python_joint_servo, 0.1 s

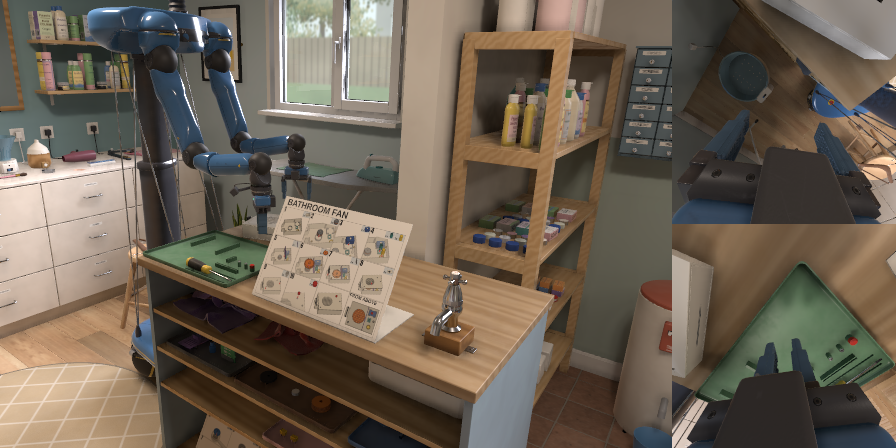R joints 21 21 78 0 -99 -51, 530 -390 99, 0 0 -100, 50 -87 0, 23. L joints -21 15 87 0 -102 -59, 499 54 104, 0 -1 -100, -99 -17 0, 94. Torso joints 833. Base. Camera 1185 -1917 639, -24 92 -30, 97 26 2
right.servo_j([0.372, 0.360, 1.365, 0.003, -1.721, -0.894])
right.gripper.move(0.023)
left.servo_j([-0.365, 0.263, 1.522, 0.004, -1.780, -1.034])
left.gripper.move(0.094)
torso.move(0.833)
base.move(0.000, 0.000, 0.000)

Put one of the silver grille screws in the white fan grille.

right.servo_j([0.436, 0.403, 1.298, -0.001, -1.701, -0.794])
